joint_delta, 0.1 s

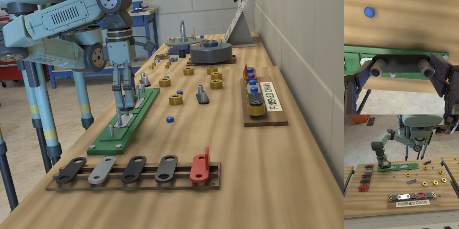R joints 104 107 -74 98 -70 103 -11, 524 -379 104, 1 0 -100, 18 -98 0, 94. Torso joints 581. Base. Camera 888 -1264 380, -26 91 -33, 97 24 -9

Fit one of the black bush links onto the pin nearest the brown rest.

R540500508496501510495489 B500500500
